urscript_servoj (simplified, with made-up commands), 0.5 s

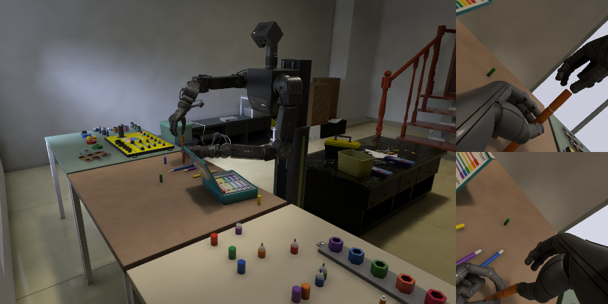R joints 88 7 -91 74 62 -63 49, 598 92 157, -2 -1 -100, 91 42 -2, 26, tips 13 20 105, 20 59 106, 5 58 105, -9 34 55, -18 33 50. L joints 0 2 -13 98 -26 -6 116, 576 87 77, 68 -73 0, -73 -68 -5, 7, tips 13 -30 105, 20 -50 105, 5 -49 105, -8 -36 47, -18 -35 43. Torso joints 659. Base. Camera 953 1448 517, -39 -87 -31, -91 41 0
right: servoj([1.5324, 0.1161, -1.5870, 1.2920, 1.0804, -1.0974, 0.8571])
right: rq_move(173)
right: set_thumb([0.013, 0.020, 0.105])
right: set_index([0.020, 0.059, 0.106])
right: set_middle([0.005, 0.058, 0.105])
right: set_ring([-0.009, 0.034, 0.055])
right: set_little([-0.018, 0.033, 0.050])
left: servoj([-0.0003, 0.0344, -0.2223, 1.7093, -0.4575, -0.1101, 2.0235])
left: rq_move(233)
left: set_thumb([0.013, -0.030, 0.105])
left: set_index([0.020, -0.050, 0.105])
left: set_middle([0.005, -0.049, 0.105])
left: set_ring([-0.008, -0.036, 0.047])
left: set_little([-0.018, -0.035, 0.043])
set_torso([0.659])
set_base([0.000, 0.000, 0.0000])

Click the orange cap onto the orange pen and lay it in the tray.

right: servoj([1.5032, 0.1084, -1.5980, 1.2723, 1.0596, -1.0743, 0.8571])
right: rq_move(172)
right: set_middle([0.005, 0.059, 0.105])
right: set_ring([-0.009, 0.034, 0.054])
left: servoj([0.0044, 0.0347, -0.2222, 1.7022, -0.4565, -0.1094, 2.0245])
left: rq_move(255)
left: set_thumb([0.015, -0.044, 0.099])
left: set_index([0.019, -0.043, 0.103])
left: set_middle([0.005, -0.042, 0.102])
left: set_little([-0.017, -0.034, 0.044])
